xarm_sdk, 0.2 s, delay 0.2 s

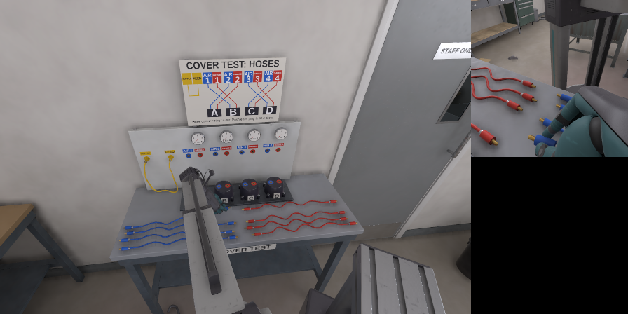R 336 -503 915, -34 -52 -79, -70 70 -16, 0, tips 16 39 122, 16 60 122, 7 32 73, -8 29 70, -17 29 63. Base. Head -64 35. Camera -9 90 1696, 35 -74 -58, -90 -43 0
arm.set_servo_cartesian([336.4, -502.8, 914.6, -168.5, -36.5, -141.9])
arm.set_gripper_position(0)
arm.move_thumb(16.3, 38.6, 121.6)
arm.move_index(16.2, 59.8, 121.8)
arm.move_middle(6.7, 31.9, 73.4)
arm.move_ring(-7.7, 28.6, 69.9)
arm.move_little(-16.8, 29.1, 63.4)
base.move(0.0, 0.0, 0.0)
head.move(-64.3, 35.2)

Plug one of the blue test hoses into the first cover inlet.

arm.set_servo_cartesian([369.2, -496.3, 951.7, -150.0, -19.5, -155.1])
arm.set_gripper_position(3)
arm.move_thumb(20.0, 70.3, 103.6)
arm.move_index(22.4, 26.8, 106.9)
arm.move_middle(6.6, 31.8, 73.2)
arm.move_ring(-8.3, 28.9, 66.2)
arm.move_little(-15.3, 29.8, 65.9)
base.move(0.1, -0.1, 0.0)
